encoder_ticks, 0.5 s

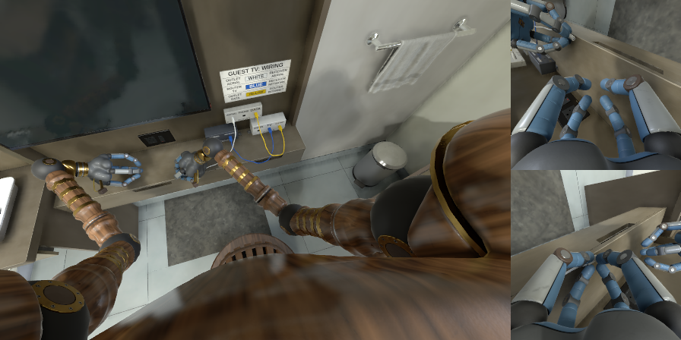R joints -20 12 -13 89 36 -71 -7, 580 234 26, 11 69 -72, 76 41 50, 12, tips 0 -18 178, 14 0 177, 0 14 177, -18 2 178. L joints 42 23 -8 79 49 -112 -51, 633 421 67, 18 -69 -70, -81 31 -50, 31, tips 0 26 179, 25 0 179, 0 -25 179, -26 0 179. Torso joints 376. Base. Camera 97 -13 870, 44 -12 -89, -26 -97 0
1815,2183,1906,3064,2454,1240,1970,12,0,-18,178,14,0,177,0,14,177,-18,2,178,2526,2308,1961,2945,2606,772,1468,31,0,26,179,25,0,179,0,-25,179,-26,0,179,376,0,0,2048

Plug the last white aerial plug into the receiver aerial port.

1809,2128,1892,3116,2396,1335,1912,32,0,-25,179,25,0,179,0,25,179,-25,0,179,2526,2308,1961,2944,2606,773,1468,32,0,26,179,26,0,179,0,-26,179,-26,0,179,376,0,0,2048
